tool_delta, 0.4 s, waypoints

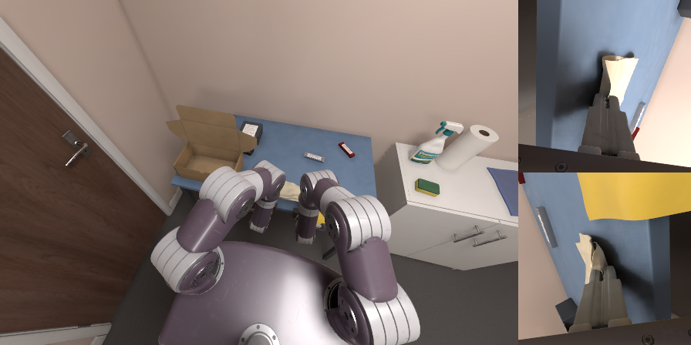R 206 853 410, 16 54 83, -15 84 -52, 2. L 56 853 450, 25 53 81, 10 -85 52, 2. Base. Camera 1678, 0 82 57, 100 0 0

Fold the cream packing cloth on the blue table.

R500499500500501499512 L500502500499500500512 B500500500
